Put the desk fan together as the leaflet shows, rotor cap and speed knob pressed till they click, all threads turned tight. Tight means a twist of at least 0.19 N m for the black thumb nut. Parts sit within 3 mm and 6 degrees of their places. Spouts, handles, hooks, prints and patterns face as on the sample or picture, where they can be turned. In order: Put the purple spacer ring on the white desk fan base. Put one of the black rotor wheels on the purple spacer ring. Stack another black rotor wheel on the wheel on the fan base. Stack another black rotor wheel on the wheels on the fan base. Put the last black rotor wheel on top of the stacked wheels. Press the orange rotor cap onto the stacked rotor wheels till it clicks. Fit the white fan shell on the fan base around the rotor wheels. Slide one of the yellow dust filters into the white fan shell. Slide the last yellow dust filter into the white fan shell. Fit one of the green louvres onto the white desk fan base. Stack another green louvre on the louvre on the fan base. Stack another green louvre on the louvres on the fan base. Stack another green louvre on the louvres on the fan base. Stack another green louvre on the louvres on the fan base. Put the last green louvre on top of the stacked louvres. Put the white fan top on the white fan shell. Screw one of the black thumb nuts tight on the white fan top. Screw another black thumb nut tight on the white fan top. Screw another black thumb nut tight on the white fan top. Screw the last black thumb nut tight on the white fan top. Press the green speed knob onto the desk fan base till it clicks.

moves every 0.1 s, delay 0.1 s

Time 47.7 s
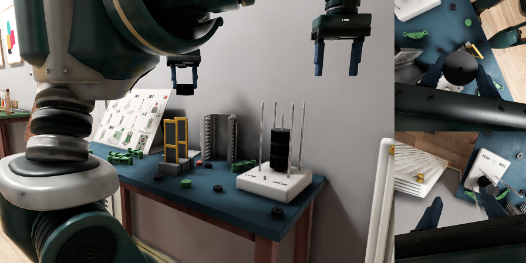C511 R586494394500600499401500516067e570457323 L495499455507594467403500478057e420443497

R531506466500532500500 L557490471500484499500e553482481
R523512475500522500500 L558495470500484500500e553486477
R512514487499513500500 L558498470500484499500e552490473
R505509496 L558501471500484499500e550494470
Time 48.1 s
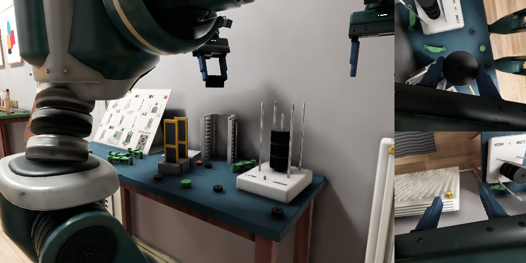C511 R598496381500600499418500557067e568459315 L519494442514594470410500456057e443436489

R501503500500501499500 L557503472500484499500e548498467
L557508472500485499500e547502463
L557514472500486499500
L552525475500488499500
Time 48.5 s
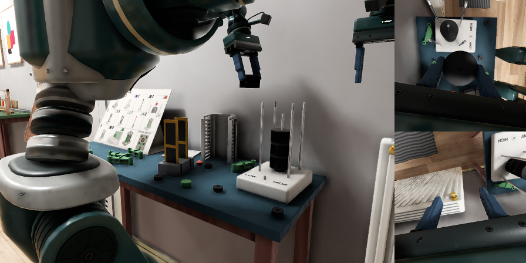C511 R599499380501600499421501561067e568459314 L544495429521594474423500436057e465434475

L543534480500490499500
L528533488501493499500
L513526495501496499500
L504514501
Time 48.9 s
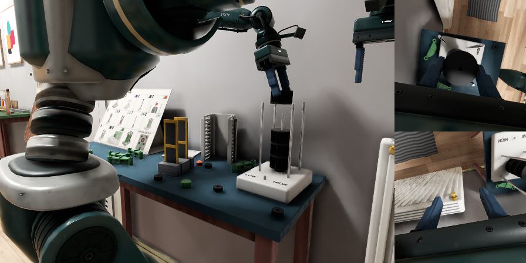C511 R599499380501600499421501561067e568459314 L562506420525594477433500426057e480443461

hold
L500501501
hold
hold
hold
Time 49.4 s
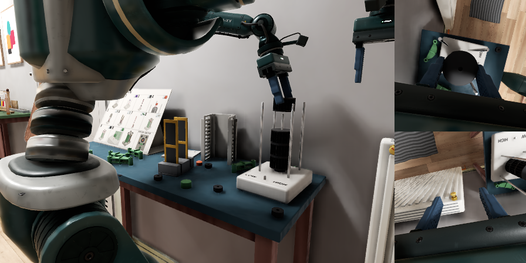C511 R599499380501600499421501561067e568459314 L563510420526594478434501425057e481444460

L499501501
L499503501499499500500
L499504501
L500504501
L500504501
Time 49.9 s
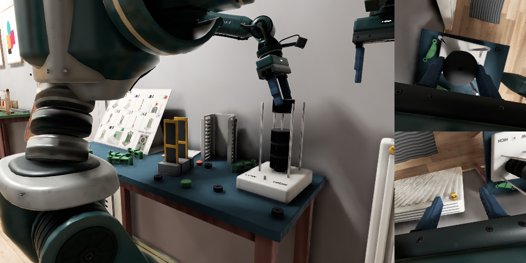C511 R599499380501600499421501561067e568459314 L563511420526594478435500424057e481445461

L500505500
L500505500
L500504500
L500502500
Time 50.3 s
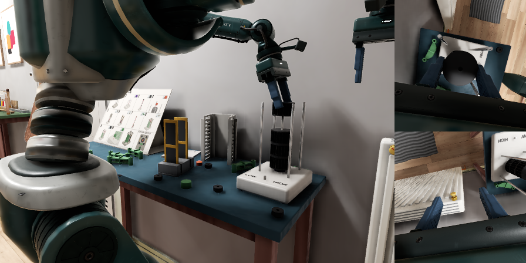C511 R599499380501600499421501561067e568459314 L563513421526594478435500424057e481446461

hold
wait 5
L500503499
L500508499
L500515500
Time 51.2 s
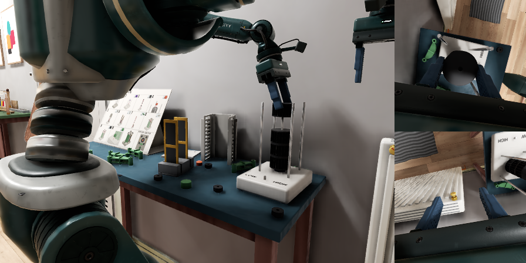C511 R599499380501600499421501561067e568459314 L563514420526594478435500424057e481446461

L500520500
L500519500
L500513500
L500507500
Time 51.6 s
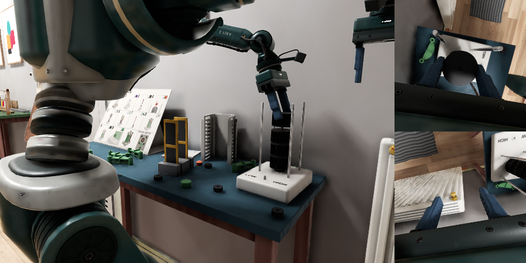C511 R599499380501600499421501561067e568459314 L563521420526594478435500424057e482450461

hold
hold
hold
L500500500500500500510
hold
